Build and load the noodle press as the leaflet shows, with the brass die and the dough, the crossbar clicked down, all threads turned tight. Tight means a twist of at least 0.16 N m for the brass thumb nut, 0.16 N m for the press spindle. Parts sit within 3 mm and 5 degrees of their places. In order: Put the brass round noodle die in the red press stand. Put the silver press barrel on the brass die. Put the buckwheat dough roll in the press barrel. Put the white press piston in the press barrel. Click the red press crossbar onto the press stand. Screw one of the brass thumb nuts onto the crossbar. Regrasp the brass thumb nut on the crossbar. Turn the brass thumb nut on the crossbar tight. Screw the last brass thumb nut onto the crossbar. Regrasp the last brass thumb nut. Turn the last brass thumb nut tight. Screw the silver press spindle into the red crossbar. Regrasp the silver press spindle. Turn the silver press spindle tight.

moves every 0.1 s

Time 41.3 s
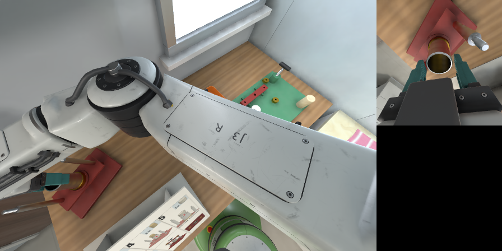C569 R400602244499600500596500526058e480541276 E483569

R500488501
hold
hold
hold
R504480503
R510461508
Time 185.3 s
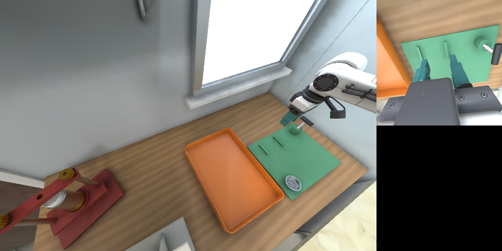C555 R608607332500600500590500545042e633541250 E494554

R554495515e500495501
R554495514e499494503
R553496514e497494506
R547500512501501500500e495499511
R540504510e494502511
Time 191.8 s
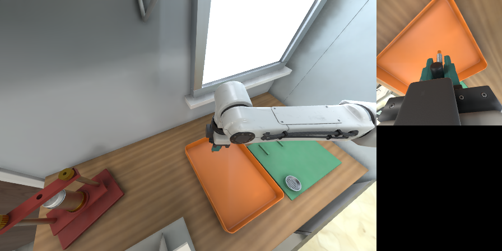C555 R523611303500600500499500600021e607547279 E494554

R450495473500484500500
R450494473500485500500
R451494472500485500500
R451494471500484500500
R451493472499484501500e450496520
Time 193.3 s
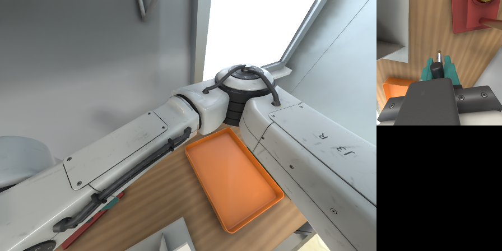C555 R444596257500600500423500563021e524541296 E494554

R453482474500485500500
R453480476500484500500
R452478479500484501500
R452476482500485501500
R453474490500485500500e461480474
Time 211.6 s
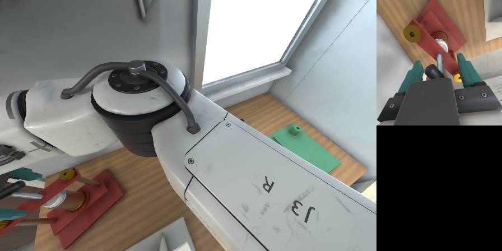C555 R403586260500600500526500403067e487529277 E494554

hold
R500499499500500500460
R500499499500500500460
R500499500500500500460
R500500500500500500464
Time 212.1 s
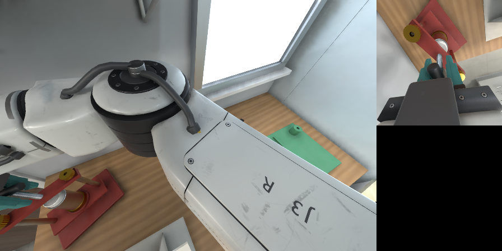C555 R403586260500600500526500404023e487529277 E494554

hold
hold
hold
R501500501500504500500
R501500501500523501500
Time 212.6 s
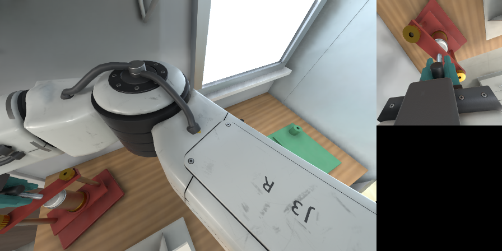C555 R403586260500600500520500402021e487529277 E494554

R501500501500544500500
R500500500500555500500e501500500
R500500500500557501500
R500500501500557501500
R501500501500557500500e502501501
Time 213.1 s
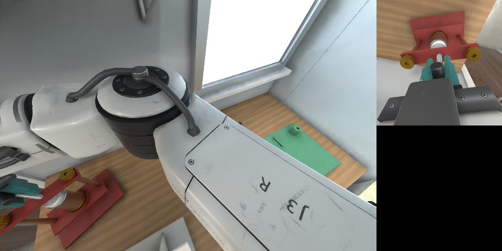C555 R403586259500600500429500430021e487531277 E494554

R501500501500557500500
R500500501500557500500
R500500501500557500500e500503500
R500500501501557500500
R501500501501557500500e502500501
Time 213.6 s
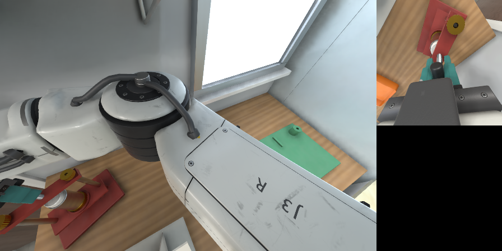C555 R403587259500600500404500527021e487532277 E494554

R501500501500557500500
R500500501500557500500
R500500501500557500500e500502500
R500500501500557500500
R500500501501556500500
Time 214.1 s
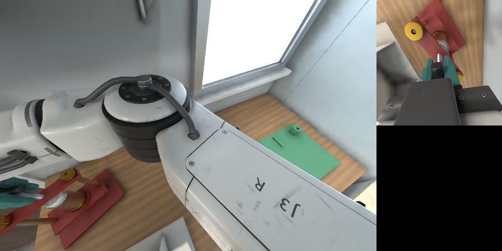C555 R403587259500600500476500597021e488533277 E494554

R500500501501556500500e501501500
R500500501500557500500
R500500501500557500500
R500500501500557500500e501503500
R500500501500557500500
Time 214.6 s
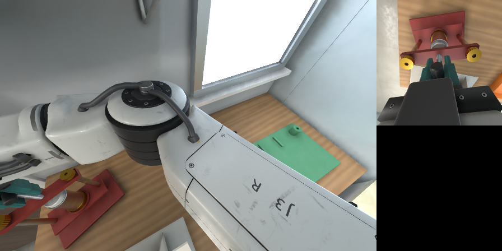C555 R403587259500600500572500570021e487535276 E494554

R500500501500557500500
R500500501500557500500e501503500
R500500501500557500500
R500500501500557500500
R501500501500557500500e501505500
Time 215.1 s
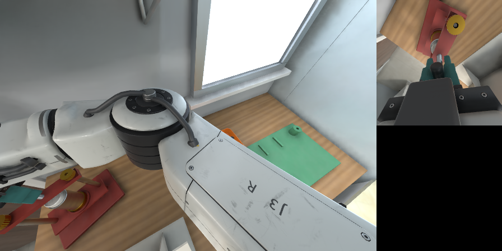C555 R403587259500600500596500473021e487538276 E494554

R501500501500557500500
R501500501500553500500
R500500501500533500500
R501500501500512500500
hold
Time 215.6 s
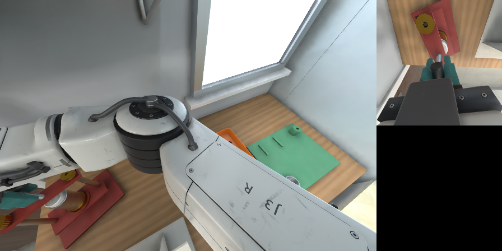C555 R403587259500600500563500422021e487540275 E494554

hold
R501500501500500500540
R501500501500500500540
R501500501500500500540
R501500501500500500540
R501500501500500500540
R500500500500499500540
R500500499500499500535
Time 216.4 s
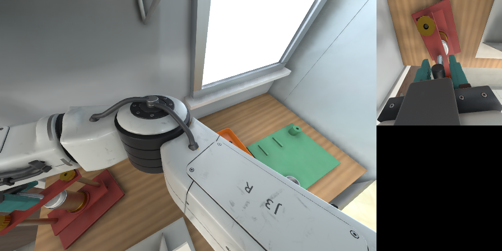C555 R403588260500600500563500422043e487541275 E494554

R500499499
Re500496501
hold
hold
hold
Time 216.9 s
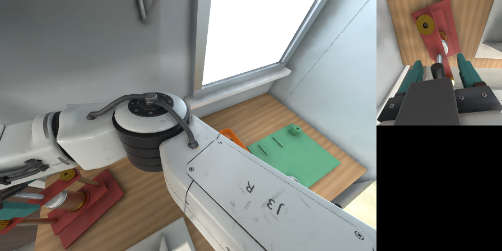C555 R403587260500600500563500422069e487539276 E494554

R500500500500496500500
R500500500500477500500
R500500500500456500500
R500499500500446500500e502492502
R500499500500444500500
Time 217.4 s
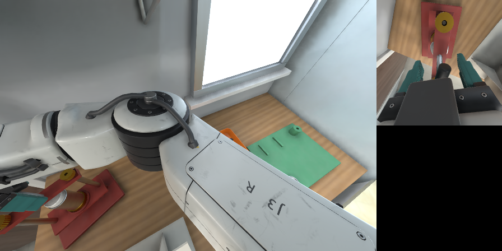C555 R403588260500600500594500466069e487538276 E494554

R500499500500443500500
R500500499500443500500e501496501
R501500500500444500500
R501499500500444500500
R500500500500443500500e501496501
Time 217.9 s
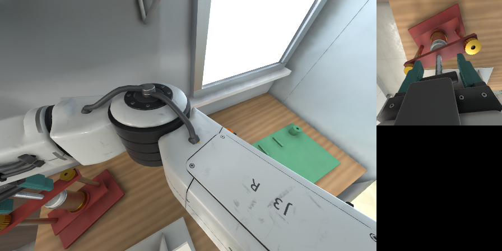C555 R403587260500600500583500556069e488536276 E494554

R500500500500443500500
R500499500500444500500e501494501
R500499500500444500500
R500499500500443500500
R500500500500443500500e499495500
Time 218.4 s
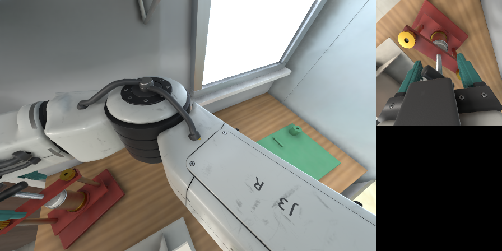C555 R403587260500600500482500598069e488534277 E494554

R500500500500444500500
R500499500501444500500
R501500499500444500500e499499500
R500500499500443500500
R500500500500443500500e500497500
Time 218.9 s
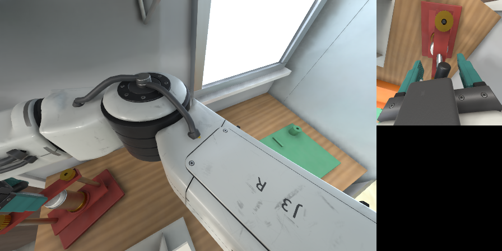C555 R403587260500600500406500534069e488533277 E494554

R500500500500444500500
R500499500500444500500e502495501
R501500500500443500500
R501499500500443500500
R500499500500444500500e500498500
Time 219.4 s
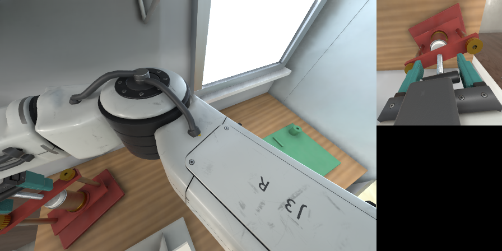C555 R403587260500600500424500436069e488532277 E494554

R500500500500444500500
R500499500500443500500e500498500
R500500500500443500500
R500499500500448500500e502496501
R500500499500467500500
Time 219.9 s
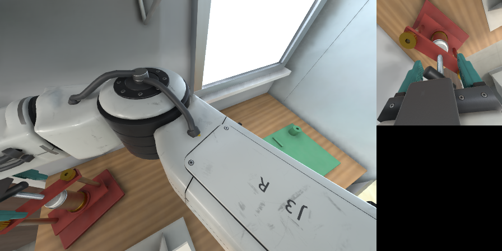C555 R403587260500600500515500401069e488530277 E494554

R500499500
R500499500500498500500
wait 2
R500500500500500500460
R500500500500500500460
R500500499500500500460
hold
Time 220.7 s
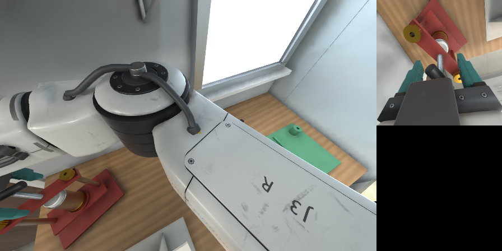C555 R403587260500600500526500404069e488530277 E494554

hold
R501500500500500500460
R501500500500500500460
R500499500500501500460
R500499500500500500466
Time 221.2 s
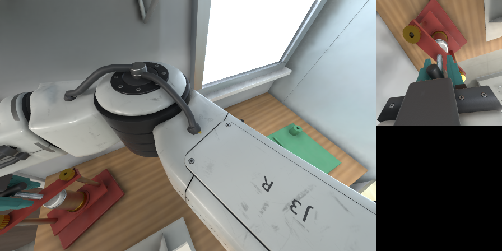C555 R403587260500600500526500403025e488530277 E494554

hold
hold
hold
R500499500500504500500
R500500500500524500500
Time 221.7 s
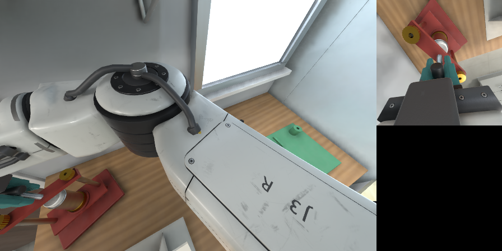C555 R403587260500600500520500402021e488530277 E494554

R500500500500544500500e501501500
R500500501500554500500
R500500501500556500500e501502500
R500500501500557501500
R500500501500557501500e500500501
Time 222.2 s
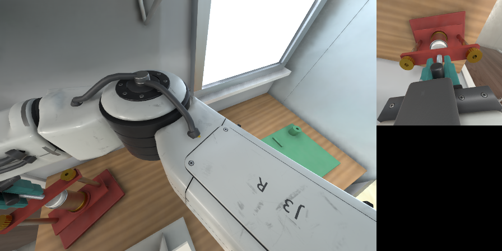C555 R403588259500600500428500430021e488532277 E494554

R500500501500557500500
R500500501500557500500
R500500501500557500500e500501500
R500500501500557500500
R500500501500557500500
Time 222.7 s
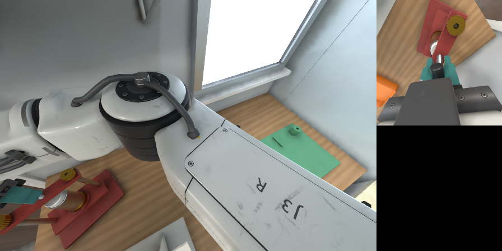C555 R403588259500600500404500527021e487532277 E494554

R501500501500557500500e501501501
R501500501500556500500
R501500501500556500500
R501500501500557500500e502503501
R501500501500557500500
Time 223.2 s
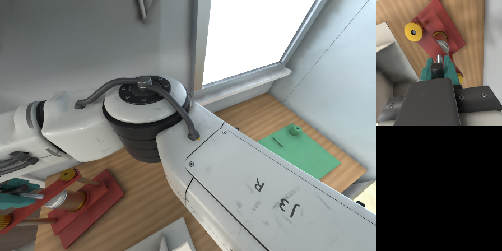C555 R403588259500600500475500597021e488534277 E494554

R501500501500557500500
R501500501500557500500e499501500
R501500501500557500500
R501500501500556500500
R501500501500556500500e500504500
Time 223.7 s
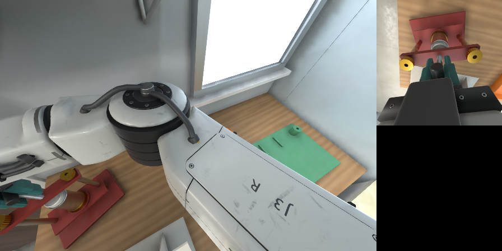C555 R403588260500600500571500570021e488536276 E494554

R501500501500557500500
R501500501500557500500
R501500500500557500500e501504500
R501500500500557500500
R501500500500557500500
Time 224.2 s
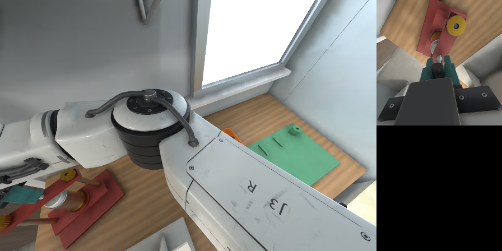C555 R403588260500600500596500473021e488538276 E494554

R501500500500556500500e499505499
R500500500500552500500
R500500500500533500500
R500499500500513500500
hold
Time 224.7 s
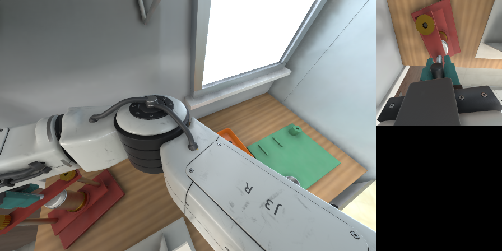C555 R403588260500600500563500422021e487540275 E494554

hold
R500499500500500500540
R500499500500500500540
R500499500500500500540
R500499500500500500540
R500500500500500500540
R501500500500500500535
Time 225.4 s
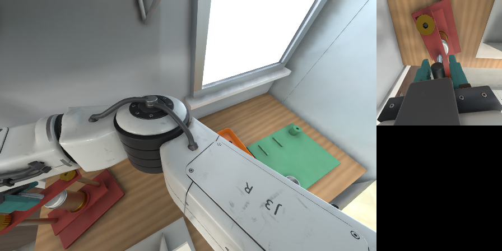C555 R403588260500600500563500422043e487540275 E494554

hold
hold
hold
hold
R500500500500496500500
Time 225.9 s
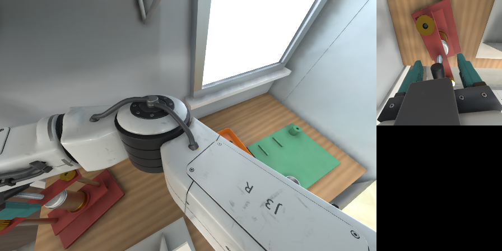C555 R403588260500600500563500422069e487541275 E494554

R500500500500478500500e500496501
R500500499500458500500
R500499500500449500500e499493501
R500499500500447500500
R500499500500447500500
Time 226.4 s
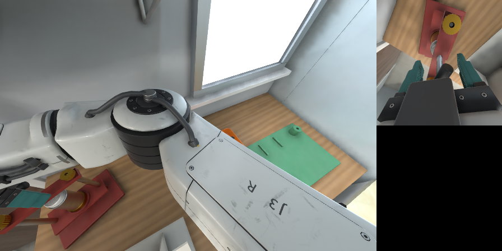C555 R403588260500600500598500482069e488538276 E494554

R500500500500447500500e500495501
R500500500500447500500
R501499500500447500500
R500499500500447500500e501495501
R500499500500447500500
